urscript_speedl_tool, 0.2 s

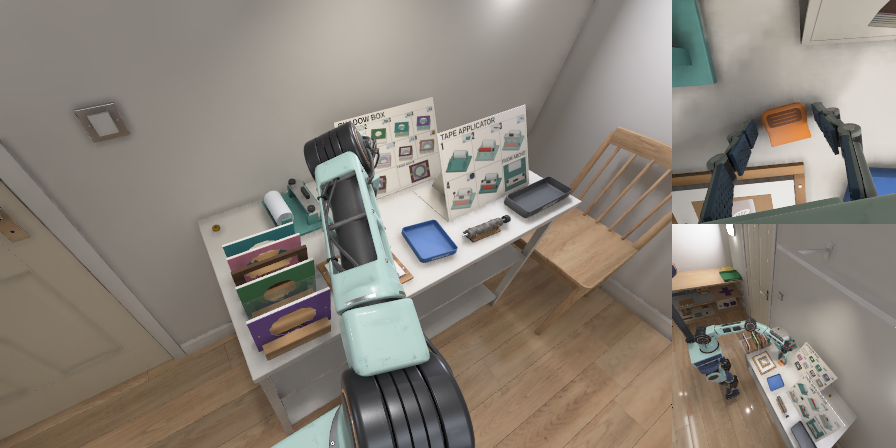R 81 740 733, 3 100 2, 77 -4 64, 76. Base. Head -29 46. Camera 767, 0 72 70, 100 0 0

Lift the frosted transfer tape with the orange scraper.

speedl(in_tool([-0.043, -0.042, -0.166, 0.05, -0.01, -0.62]), a=5)
rq_move(154)
set_base([0.000, 0.000, 0.00])
set_head([0.00, 0.00])
